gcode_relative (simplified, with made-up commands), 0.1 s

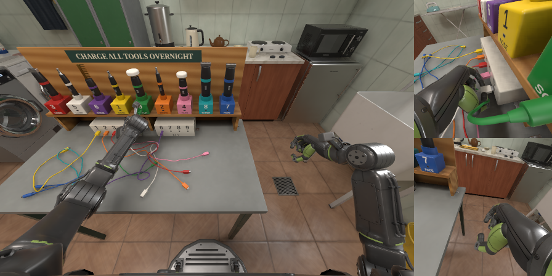R 447 -338 114, 17 42 -89, 96 -28 5, 17, tips 17 25 107, 17 69 107, 6 44 74, -10 40 66, -21 39 60. L 623 402 35, 48 9 -87, 13 -99 -3, 5, tips 18 -32 107, 21 -60 109, 6 -45 62, -10 -44 55, -22 -42 50. Base. Head 0 46. Camera 102 0 556, 70 0 -72, 0 -100 0

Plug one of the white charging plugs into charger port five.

T1 G91 G1 X0.0 Y0.0 Z0.0 A0.0 B0.0 C0.0 S17.3
T2 G91 G1 X0.6 Y0.7 Z-1.0 A0.0 B0.0 C0.0 S0.0
T2 M100 (thumb) 0.6 -2.1 -2.0
T2 M100 (index) 1.0 2.0 -2.0
